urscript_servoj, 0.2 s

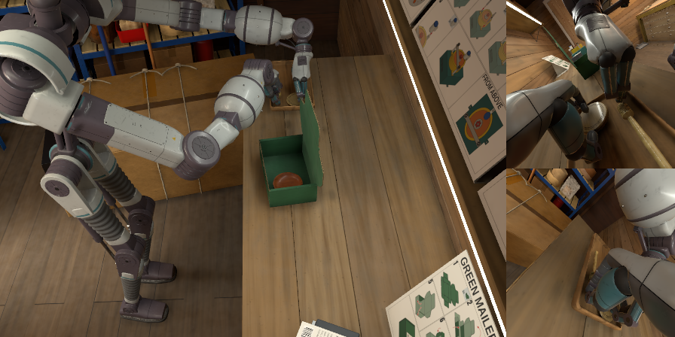R joints 62 -1 -79 77 44 -51 -17, 605 361 27, 32 -1 -95, 5 100 1, 0, tips 21 49 152, 26 65 154, 8 55 85. L joints 49 45 -40 60 107 -79 -92, 690 388 14, 3 -21 -98, -8 97 -21, 28, tips 24 -24 133, 25 -91 135, 8 -54 92. Torso joints 561. Base. Camera 693 -1173 1278, -9 68 -73, 100 7 -5
servoj([1.0886, -0.0126, -1.3837, 1.3447, 0.7710, -0.8816, -0.2883]) # right
rq_move(255) # right
set_thumb([0.021, 0.049, 0.152]) # right
set_index([0.026, 0.065, 0.154]) # right
set_middle([0.008, 0.055, 0.085]) # right
servoj([0.8636, 0.7927, -0.7018, 1.0488, 1.8692, -1.3846, -1.6017]) # left
rq_move(195) # left
set_thumb([0.024, -0.024, 0.133]) # left
set_index([0.025, -0.091, 0.135]) # left
set_middle([0.008, -0.054, 0.092]) # left
set_torso([0.561])
set_base([0.000, 0.000, 0.0000])

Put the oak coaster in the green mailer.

servoj([1.0859, -0.0162, -1.3903, 1.3288, 0.7729, -0.8803, -0.2950]) # right
set_thumb([0.021, 0.051, 0.151]) # right
set_index([0.026, 0.066, 0.154]) # right
set_middle([0.009, 0.055, 0.085]) # right
servoj([0.8681, 0.7928, -0.7006, 1.0529, 1.8696, -1.3863, -1.5970]) # left
rq_move(197) # left
set_thumb([0.024, -0.025, 0.133]) # left
set_index([0.024, -0.091, 0.135]) # left
set_middle([0.009, -0.054, 0.092]) # left
set_torso([0.560])
set_base([0.000, 0.000, -0.0001])
